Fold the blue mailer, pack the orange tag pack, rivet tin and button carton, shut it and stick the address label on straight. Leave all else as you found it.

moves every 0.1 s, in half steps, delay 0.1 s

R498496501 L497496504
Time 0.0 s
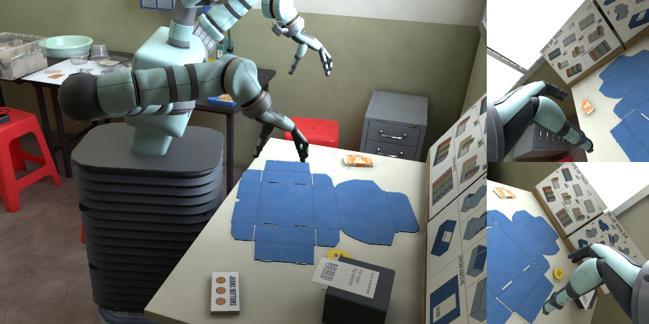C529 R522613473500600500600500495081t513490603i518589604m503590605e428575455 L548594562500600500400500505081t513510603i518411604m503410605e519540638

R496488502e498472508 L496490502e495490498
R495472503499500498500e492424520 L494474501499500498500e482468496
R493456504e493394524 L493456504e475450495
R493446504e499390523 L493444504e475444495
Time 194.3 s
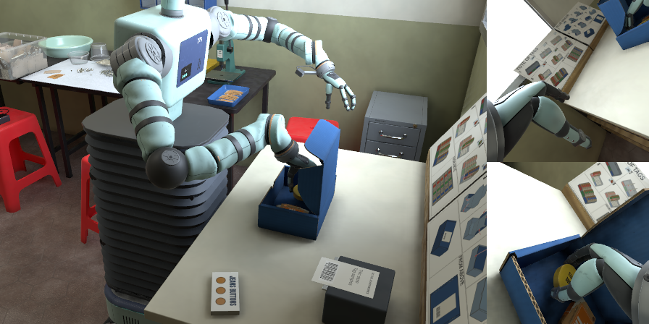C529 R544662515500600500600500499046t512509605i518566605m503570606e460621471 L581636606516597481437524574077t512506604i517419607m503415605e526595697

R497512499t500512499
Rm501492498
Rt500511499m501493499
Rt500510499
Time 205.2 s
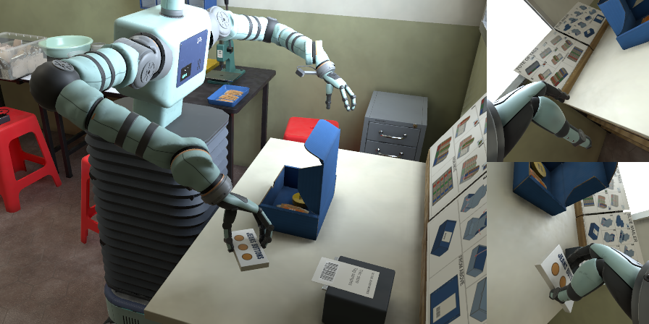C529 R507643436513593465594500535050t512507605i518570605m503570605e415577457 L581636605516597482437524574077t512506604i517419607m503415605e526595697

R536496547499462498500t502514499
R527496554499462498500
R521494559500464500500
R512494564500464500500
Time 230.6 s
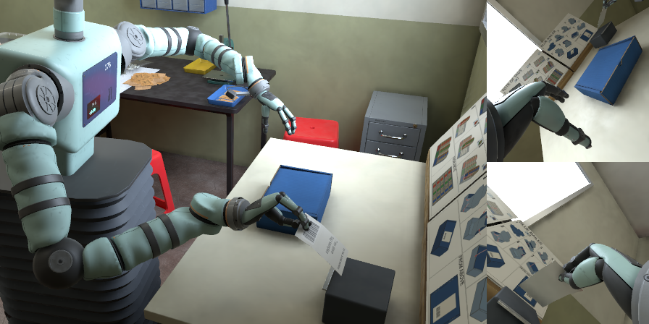C529 R532627429585537463534407485000t512536603i518542606m501543604e421637411 L528636556519597484425524562078t512506605i518415605m503415605e459592636

hold
R496496515 L506494485503510495500t500495500i500505500m500505500
R495496533e510506513 L517494469507522493500t500490500i500511500m500511500
R496496549498498500500 L524494460509530492500t500490500i500511500m500512500
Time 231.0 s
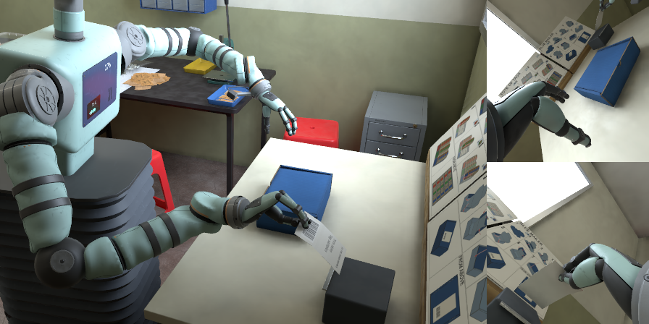C529 R532627433585537463534407485000t512536603i518542606m501543604e422638413 L530635553520597485431524568067t512501605i518421606m503421605e462592634

R494496564 L527492455511532490500t500491500i500510500m500512500
R494496572t505533479i497473483m503488493 L527490455510534488500t500491500i500504500m500505500
R492496574 L525490455510534488500t500498500i500504500m500505500
R492494574500498500500e521514543 L525490455510534488500t500498500i500504500
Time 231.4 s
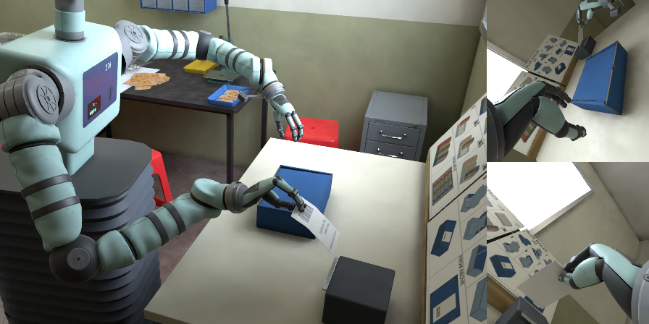C529 R531627450585537464535407486000t512536603i518542605m504543605e426642422 L538634541524596488456522587047t513491605i518431606m504432605e471593626

R492494574e523510541 L527492453511534490500t500498500
R494496572498498500500 L527492453511532490500
R494496572 L527492453510532488500
R494494574 L525492453510534488500t500496499i500504499m500502499
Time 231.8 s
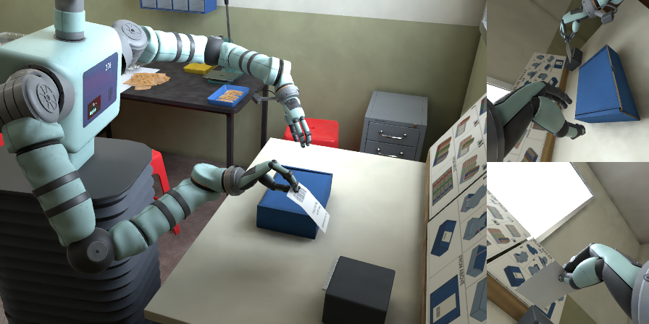C529 R530626465586537464535407487000t512536603i518542605m504543605e430645433 L543633532528595488478518596044t513489605i517433606m504433605e480595615

R494496576 L525492453510534488500t500499500i500500499m500500499
R498498573e523500553 L525492453510534488500i500499500m500499500
R502498573500498500500e525496551 L524492449511534490500t500501500m500499501
R508500572e526494557 L522490440511532490500
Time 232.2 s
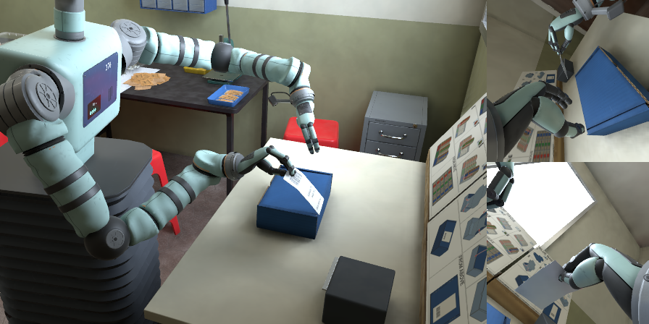C529 R530627484586537465535407488000t512536603i518542605m504543605e434646445 L550632520532594487510510599042t512488605i518433605m504433605e488596601

R512502571e526492559 L515492429510530488500
R513502567 L498492415509522490500
R514504562 L485494407505514495500
R512504547 L479494420
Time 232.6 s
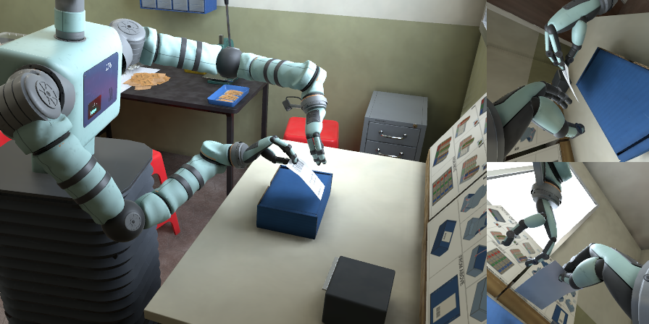C529 R533628497586537464535407488000t512536603i518542605m504543605e439644458 L551631504534593487525504597042t513488605i518433605m504433606e493595583

R509500531 L478496443
R503498516 L485496470500500498500
hold
R498498500
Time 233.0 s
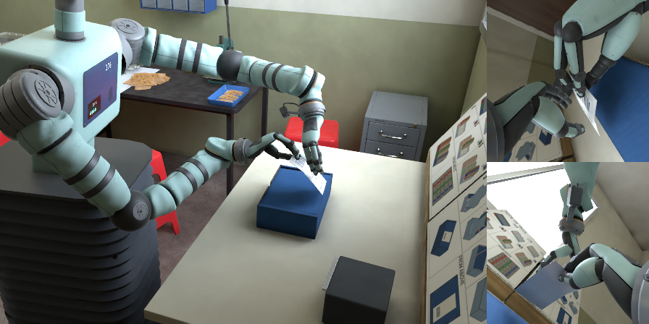C529 R535629501586537465535407488000t512536603i518542605m504543605e440642462 L548631496535593487525504597042t513488605i518433605m504433606e494595578

L498496500
R498498500
R494510501504502499500e506496501
R490524502508506497500e507496503
R486530502508506497500e505496505
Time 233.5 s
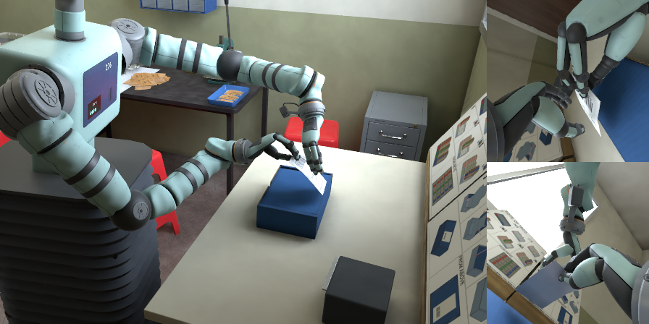C529 R534632502586537464534407484000t512536603i518542605m504543605e441642463 L548631496535593487525504597042t513488605i518433605m504433606e494595578

R483530505506504499500e501498504
R479530506504502499500e500500500
R477528506e500502498 L496500499
R478530504e496504501 L496512501
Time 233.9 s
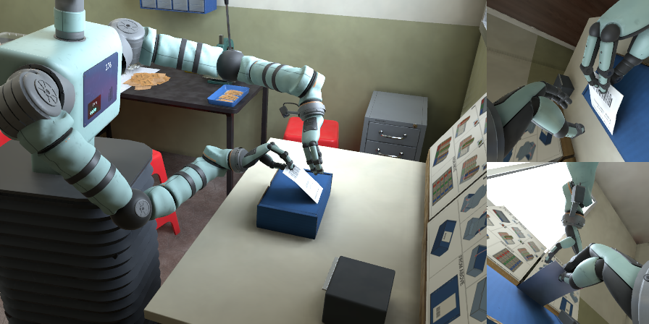C529 R530639503585537464533407481000t512536603i518542605m504543605e441642462 L548632496535593487525504597042t513488605i518433605m504433606e494595578

R480530503e496502503 L494526501
R485530505e500500502 L492534501
R488526504e501500504 L492536501
R492514501 L492534501
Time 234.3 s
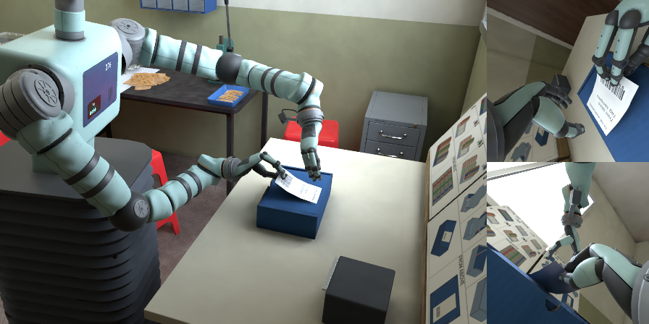C529 R527646504585537464533407481000t512536603i518542605m504544605e440643463 L547639496535593487525504597042t513488605i518433605m504433606e492599579

L494528499
L494528499
L494526501
L496522501
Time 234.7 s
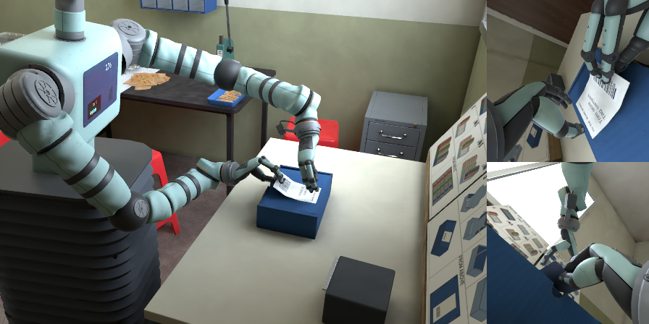C529 R527647504585538464533407481000t512536603i518542605m504544605e439643463 L546645496535593487525504597042t513488605i518433605m504433606e491603579

L496518501
L498516498
L498514498
L498514500
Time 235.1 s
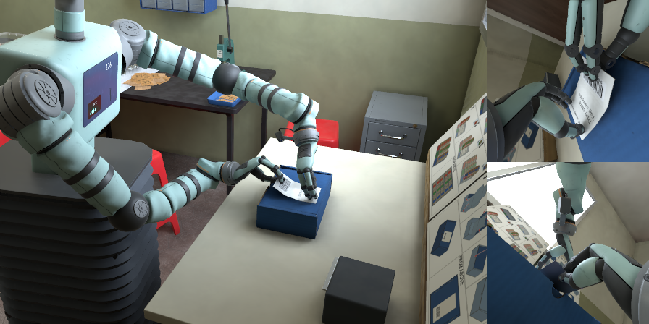C529 R527647504585538464533407481000t512536603i518542605m504544605e439643463 L546649496535593487525504597043t512489604i517433605m504433606e490605578

hold
Lt502499500i501500500
Lt503499500
Rt504526486i498480489m500490494 Li502500500
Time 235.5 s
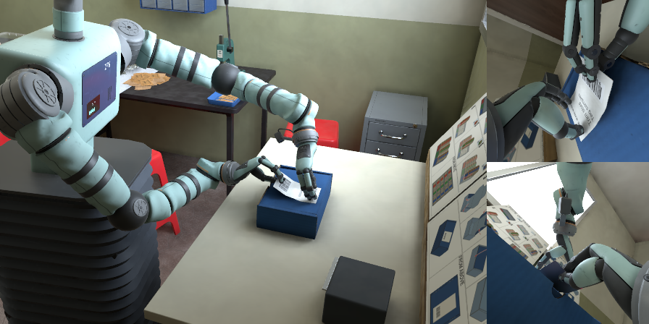C529 R527647504585537464533407481000t512536603i518542605m504544605e440643463 L546649497536593487525504597043t511489604i517433605m504433606e490605578

Rt501509496i499493497m500497498
Rt500499500i500501500m501500500 Lt504499501
Rt500499500i500501500m501501500
Rt500498500i500501500m500502500
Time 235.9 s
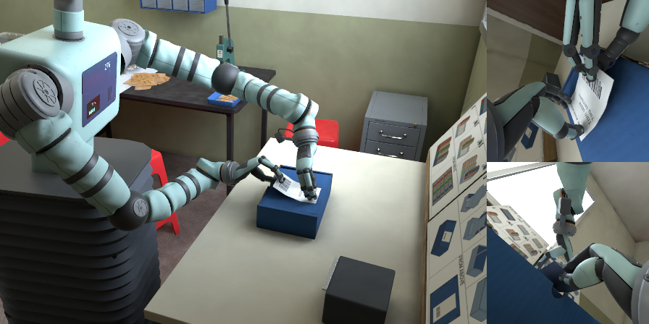C529 R526647504585538464533407481000t513534604i518544606m504545605e440643463 L546649497536593487525504597043t511489604i518433605m504433606e490605578

Rt500498500i500502500m500503500
Rt500495500i500507500m500506500
Rt500492500i500509500m500506500 Lt505498501i501501501
Rt500491500i500507500
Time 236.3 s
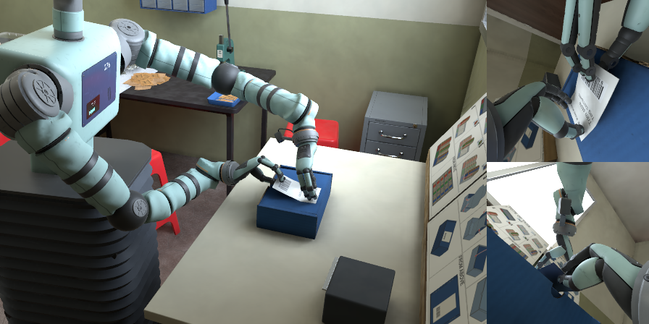C529 R526647504585538464533407481009t513529604i518549606m504550605e440643463 L546649496536593487525504597043t511489605i518433605m504433606e490605578

Rt500493500 Lt505498500
hold
Li501500500
Lt505498500
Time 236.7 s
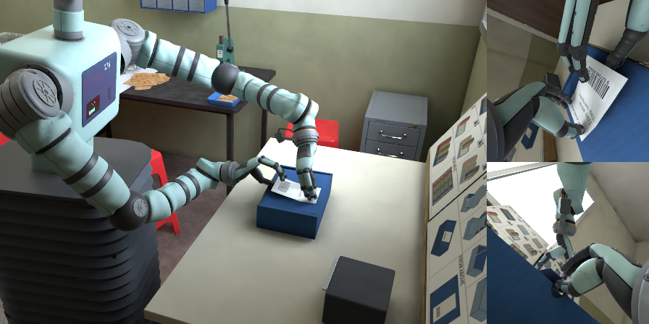C529 R526647504585538464533407481017t512523604i518553606m504552605e440643463 L546649496536593487525504597043t512489605i518434606m504433606e490605578

Rt500500501 Lt506498500
hold
Rt501501501
hold
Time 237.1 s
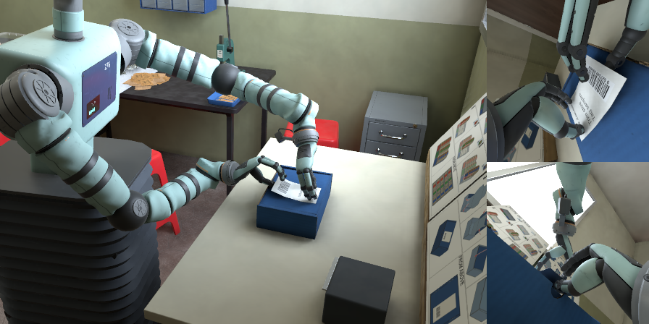C529 R526647504585538464533407481017t512523605i518553606m504552605e439643463 L546649496536593487525504597043t512489604i518433606m504433606e490605578

Rt501502500 Lt506497500
R500498498 Li501500500
R492496501 Lt507497500
R485496505
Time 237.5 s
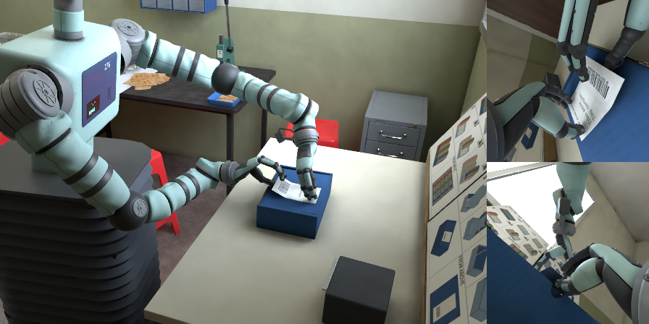C529 R526647504585538464533407481016t513524605i518553606m504552605e439643463 L546649497535593487525504597043t512488604i518433605m504433606e490605578

R477492506t500503499
R470490505
R463486498t499504498
R457482487t498505498 L500512500t501499501i499500500
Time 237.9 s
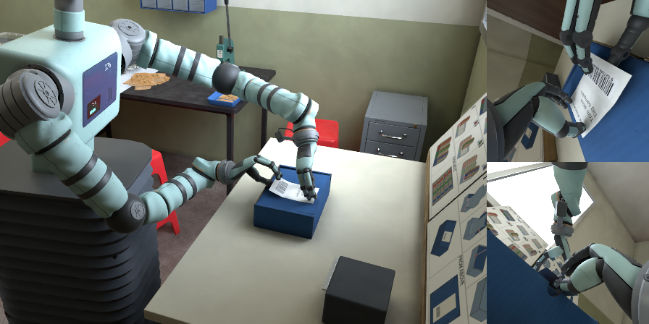C529 R521646504585537464533407481019t516521606i518553606m504552605e436645461 L546649497535593488525503597040t520485604i519433606m504433606e491604578

R456478467t496507498 L500504500t497501501
R459476448t494508497 L496494501t495504502
R462474427t494508497e475508425 L479494506t494507502
R461474413t499501500e474502413 L461496510t495504501
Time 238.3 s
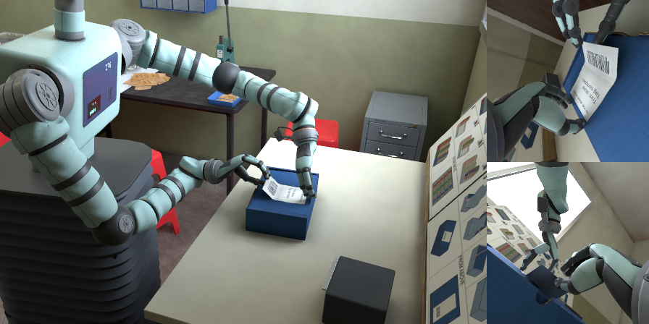C529 R514642496585538464533408481013t512527603i518553606m504552605e430648448 L545648497535593488525503597040t517486605i518433605m504433606e490604581

R461474409t501498501e470498414 L467506511t497502500
R463474413e466492418 L485514505t498500499
R472478428e471490436 L496512501
R481484446e478492455
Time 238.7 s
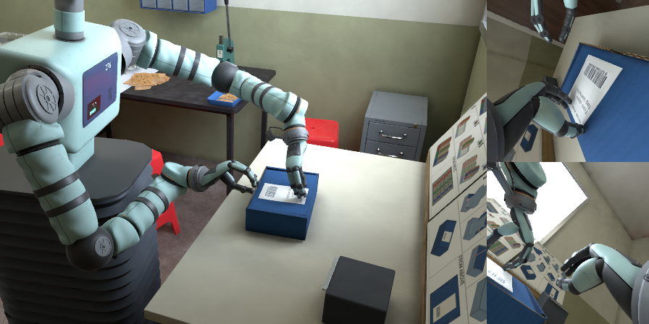C529 R506636477585538465533408481013t512527604i518553606m504552605e423647431 L540649499536592487525504597043t511489605i517433605m504433606e489606584

R491492471e490496477 L498498500t502499500
R498498490 L492488503t503499500
L475488508i501500500
L458496513
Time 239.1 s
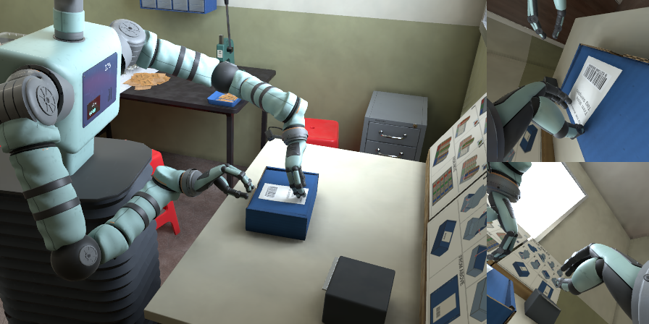C529 R505636472585538464533408481013t512527604i518553606m504552605e422646427 L538648499535593487525504597043t513488604i518433605m504433606e489605587

L467508511t499500500
L487514504t499500500
L498512500
L500508500
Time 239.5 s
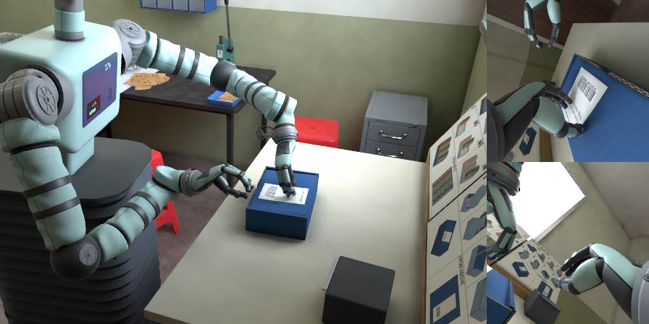C529 R505635472585537464533407481013t512527604i518553606m504552605e422646428 L533650501536593487525504597043t512488604i517434605m504433606e488607590

L498498500t501500500
R500498500 L492486503t502500500
L473486509e499488520
L458494513
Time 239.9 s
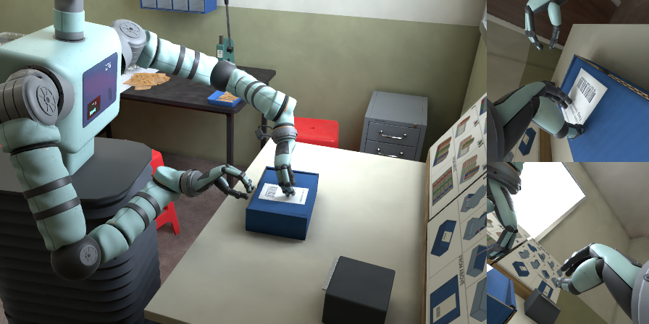C529 R505636472585538464533408481013t512527604i518553606m504552605e422646428 L532649501535593487525504597043t513488604i518433605m504433606e488605593

L467508509
L487518504
L496514501t499500500
L500512500
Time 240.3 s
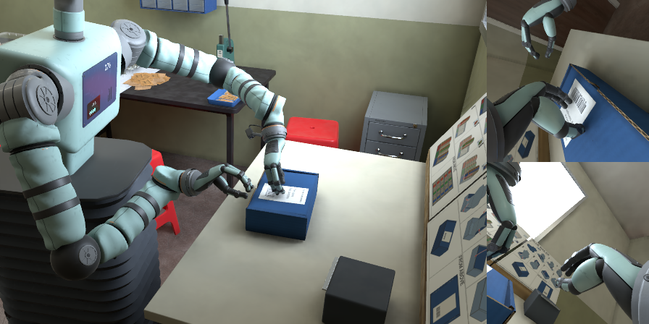C529 R504635472585537464533407481013t512527604i518553606m504552605e422646428 L527650503536593487525504597043t512488604i517433605m504433606e486606595

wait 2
Lt502499501
hold
R502498500
R504500499
